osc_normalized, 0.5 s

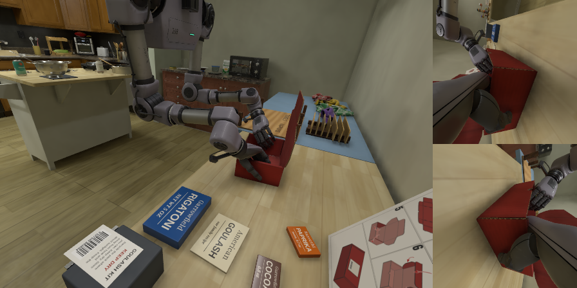R 461 -124 846, 67 -6 -74, 0 100 -8, 6, tips 15 39 123, 22 60 125, 5 60 125, -12 59 122, -31 60 109. L 450 123 861, 67 -8 -74, 6 100 -5, 20, tips 14 -34 122, 23 -71 126, 5 -67 125, -12 -62 122, -31 -63 109. Base. Camera 504 -727 1241, -30 85 -44, 93 37 7

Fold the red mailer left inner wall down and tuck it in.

[0.000, 0.000, 0.000, 0.000, 0.000, 0.000, 1.00, 0.000, 0.000, 0.000, 0.000, 0.000, 0.000, 0.000, 0.000, 0.000, 0.000, 0.000, 0.000, 0.000, 0.000, 0.000, 0.000, 0.002, 0.004, 0.004, -0.001, -0.009, 0.98, 0.032, -0.204, -0.094, -0.012, 0.142, -0.043, 0.000, 0.071, -0.022, 0.000, 0.038, -0.008, 0.000, 0.006, 0.006, 0.000, 0.000, 0.000]
